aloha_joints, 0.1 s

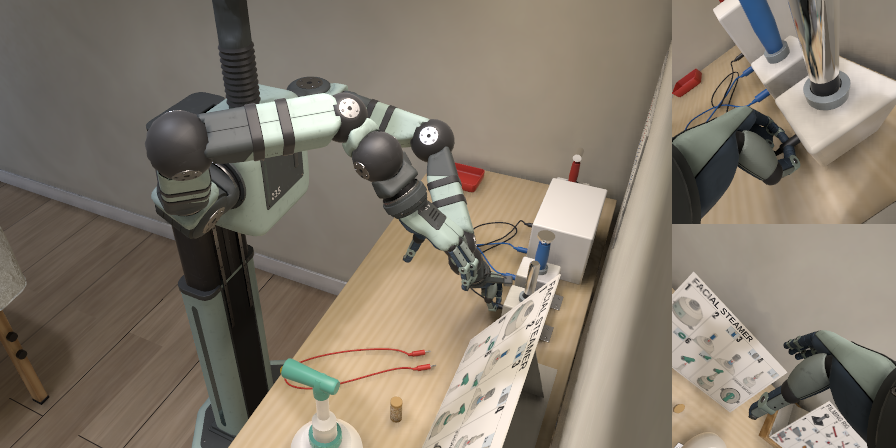R joints 152 31 50 100 61 -17 -24, 533 -189 449, -1 0 -100, 100 0 -1, 81, tips 13 -10 103, 18 89 104, 3 90 105, -11 90 102. L joints 89 3 44 68 67 10 79, 564 182 33, 33 -15 -93, 1 -99 17, 1, tips 15 -29 90, 15 -47 92, 5 -38 52, -9 -37 47. Torso joints 812. Base. Camera 746 -863 1073, -40 69 -61, 88 47 -4
[1.556, 0.059, 0.761, 1.184, 1.166, 0.171, 1.372, 0.01, 0.015, -0.029, 0.090, 0.015, -0.047, 0.092, 0.005, -0.038, 0.052, -0.009, -0.037, 0.047, 2.654, 0.540, 0.876, 1.749, 1.058, -0.289, -0.418, 1.00, 0.013, -0.010, 0.103, 0.018, 0.089, 0.104, 0.003, 0.090, 0.105, -0.011, 0.090, 0.102, 0.812, 0.000, 0.000, 0.000]

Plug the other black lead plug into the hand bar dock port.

[1.559, 0.065, 0.764, 1.201, 1.171, 0.174, 1.381, 0.00, 0.017, -0.047, 0.079, 0.019, -0.029, 0.079, 0.005, -0.038, 0.053, -0.009, -0.037, 0.047, 2.661, 0.543, 0.879, 1.758, 1.062, -0.288, -0.414, 1.00, 0.013, -0.010, 0.103, 0.018, 0.089, 0.104, 0.003, 0.090, 0.105, -0.011, 0.090, 0.102, 0.812, 0.000, 0.000, 0.000]
